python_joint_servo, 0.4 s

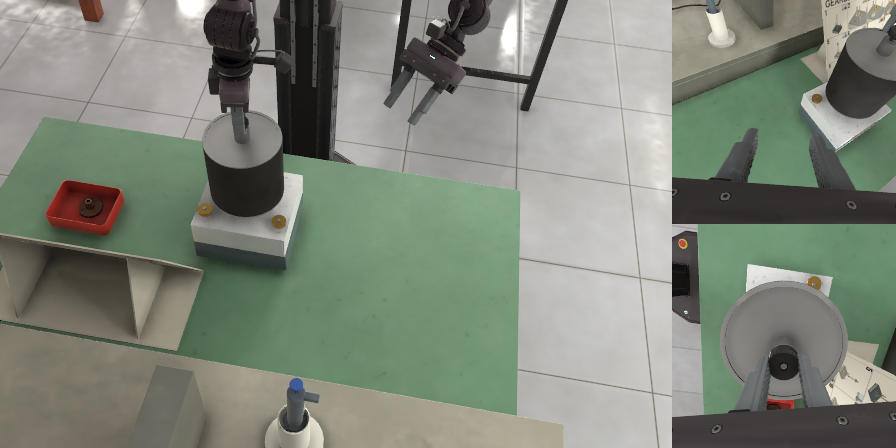R joints 129 2 -128 89 -55 39 -108, 501 -1 1111, 0 0 -100, 97 23 0, 27. L joints 96 112 -94 138 -45 6 -97, 422 291 1128, 61 -43 -66, -58 -81 -1, 51. Torso joints 816. Base. Camera 1376 309 2025, -59 -8 -80, -18 98 4
right.servo_j([2.245, 0.041, -2.236, 1.550, -0.952, 0.684, -1.878])
right.gripper.move(0.027)
left.servo_j([1.678, 1.955, -1.646, 2.410, -0.778, 0.108, -1.692])
left.gripper.move(0.051)
torso.move(0.816)
base.move(0.000, 0.000, 0.000)

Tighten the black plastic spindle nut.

right.servo_j([2.126, 0.098, -2.082, 1.500, -1.159, 0.583, -1.102])
right.gripper.move(0.016)
left.servo_j([1.678, 1.952, -1.647, 2.407, -0.777, 0.108, -1.692])
